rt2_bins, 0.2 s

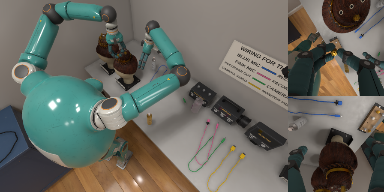R 496 -147 280, -1 20 -98, -100 -6 0, 122, tips 0 -70 145, 12 69 146, -12 70 146. L 394 -22 361, -1 -1 -100, 63 -78 1, 4, tips 0 11 146, 12 -10 147, -12 -11 146. Base. Camera -142 -478 948, 48 27 -84, 44 -90 -4

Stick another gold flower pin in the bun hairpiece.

0 128 128 128 128 128 128 8 128 128 128 128 128 128 128 128 128 160 135 144 128 128 113 255 128 128 128 128 128 128 128 128 128 128 128 128
